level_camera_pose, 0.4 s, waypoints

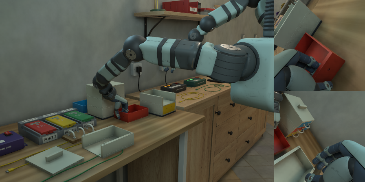R 155 173 1193, -12 99 9, -83 -15 53, 19, tips 13 23 104, 18 55 105, 3 55 105, -10 55 102. L -74 380 1110, 0 100 0, -79 0 -62, 13, tips 13 -26 104, 18 -51 105, 4 -51 105, -10 -51 102. Base. Camera 399, 0 23 97, 100 0 0
R539543548488599509417485553019t500500500i500500500m500500500r500500500 L481595527500600500421500438013t500500500i500500500m500500500r500500500 B500500500

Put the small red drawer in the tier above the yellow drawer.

R539543548488599509417485553020t500499500m500500499 L481595527501600500421501438000t500494500i500509500m500508500r500508500 B501500500
